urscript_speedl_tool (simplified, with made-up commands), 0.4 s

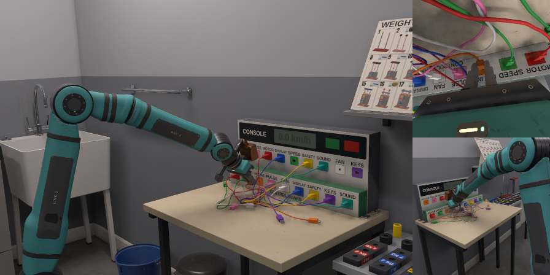R 157 479 1667, 53 72 44, -63 0 77, 15. Camera 531, -1 18 98, 100 4 0

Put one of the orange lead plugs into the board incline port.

speedl(in_tool([-0.002, -0.004, 0.001, 0.00, 0.00, 0.00]), a=5)
rq_move(255)
